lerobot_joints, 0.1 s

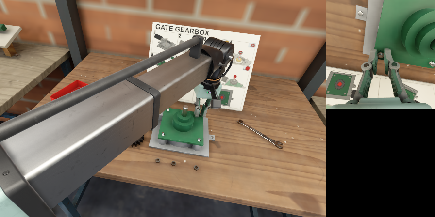R joints -1 88 172 172 0 -89 135, 854 11 63, 0 0 -100, -72 69 0, 12. Torso joints 682. Base. Camera 384 -172 512, 59 44 -68, 64 -76 6
{"j1.pos": -0.8, "j2.pos": 88.5, "j3.pos": 172.3, "j4.pos": 172.3, "j5.pos": 0.0, "j6.pos": -88.5, "j7.pos": 134.7, "grip.pos": 13, "t1.pos": 682.2, "forward.pos": 0.0, "left.pos": 0.0, "turn_left.pos": 0.0}

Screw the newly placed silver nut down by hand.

{"j1.pos": -0.8, "j2.pos": 88.4, "j3.pos": 172.3, "j4.pos": 172.3, "j5.pos": 0.0, "j6.pos": -88.4, "j7.pos": 134.6, "grip.pos": 23, "t1.pos": 682.1, "forward.pos": 0.0, "left.pos": 0.0, "turn_left.pos": 0.0}
